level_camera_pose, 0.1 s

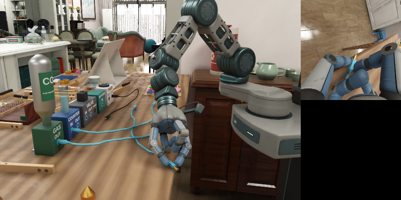R 63 365 631, 6 69 -72, -93 -22 -29, 16, tips 0 -13 158, 21 0 125, 0 22 157, 23 0 99. Base. Camera 380, 0 29 96, 100 0 0
R516591408506569428407478471016t500500500i500500500m500500500r500500500 B500500500

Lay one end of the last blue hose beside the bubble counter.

R516592408504567426412467465016r500500499
